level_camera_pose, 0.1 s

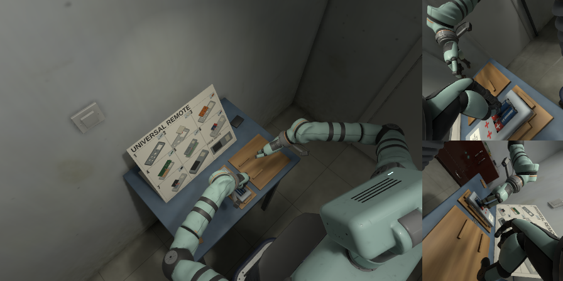R 185 1039 533, -22 95 21, -91 -12 -40, 31, tips 13 10 91, 13 69 92, 5 37 62. L 88 1074 409, 0 100 0, -73 0 -68, 0, tips 12 -36 104, 19 -42 105, 4 -40 104. Base. Camera 1126, -3 86 50, 100 3 0
R546760383478595521409488460031t500500500i500500500m500500500 L522769352500600500427500432000t500500500i500500500m500500500 B500500500

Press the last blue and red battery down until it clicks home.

Rm500500499 L522771352500600500427500432000t505470482i496523487m501509495
